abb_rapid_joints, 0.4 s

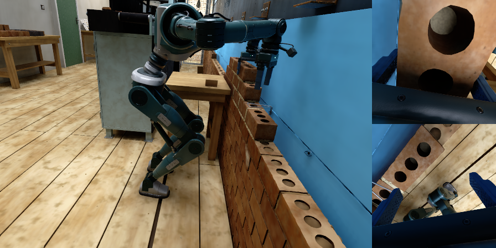R joints 79 72 -73 113 -91 97 -107, 402 -343 805, 0 0 -100, -54 -84 0, 110. L joints 92 35 -95 103 91 -86 -22, 446 120 771, 0 1 -100, -100 0 0, 102. Torso joints 218. Base. Camera 124 -1209 979, -2 92 -40, 100 5 7
T_ROB_R: MoveAbsJ [78.8,72.2,-73.2,112.8,-90.7,97.2,-107.3], vmax, fine, tool0;
T_ROB_R: g_MoveTo 110.0;
T_ROB_L: MoveAbsJ [91.7,34.6,-94.7,102.8,90.5,-86.4,-22.1], vmax, fine, tool0;
T_ROB_L: g_MoveTo 101.6;
Set_torso [218.4];
Set_base [0.0,0.0,0.0];

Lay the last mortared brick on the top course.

T_ROB_L: MoveAbsJ [94.6,34.7,-92.3,102.9,93.8,-89.9,-22.2], vmax, fine, tool0;
Set_base [0.0,-0.2,0.0];
